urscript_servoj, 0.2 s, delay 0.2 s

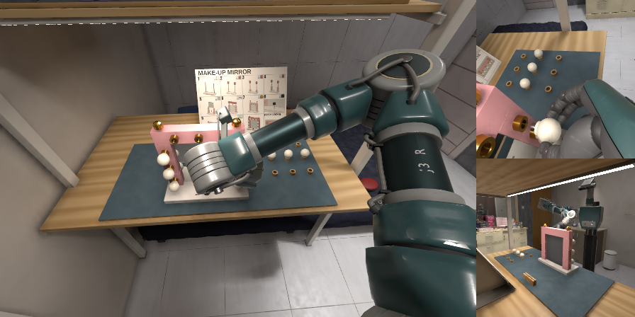R joints 108 35 -113 129 -115 107 34, 489 -142 197, 73 3 -68, -20 -95 -26, 26, tips 15 22 124, 24 64 125, 6 62 125, -10 42 56, -22 42 51. Torso joints 647. Base. Head -17 45. Camera 131 -27 591, 68 -21 -71, -29 -96 0
servoj([1.8908, 0.6130, -1.9784, 2.2531, -2.0050, 1.8658, 0.5898])
rq_move(185)
set_thumb([0.015, 0.022, 0.124])
set_index([0.024, 0.064, 0.125])
set_middle([0.006, 0.062, 0.125])
set_ring([-0.010, 0.042, 0.056])
set_little([-0.022, 0.042, 0.051])
set_torso([0.647])
set_base([0.000, 0.000, 0.0000])
set_head([-0.2993, 0.7805])

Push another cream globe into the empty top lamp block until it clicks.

servoj([1.9328, 0.5859, -2.0638, 2.2323, -2.0409, 1.8107, 0.6211])
rq_move(225)
set_thumb([0.016, 0.034, 0.122])
set_index([0.023, 0.058, 0.124])
set_middle([0.006, 0.057, 0.123])
set_ring([-0.011, 0.042, 0.056])
set_little([-0.021, 0.042, 0.050])
set_base([0.000, 0.000, -0.0001])
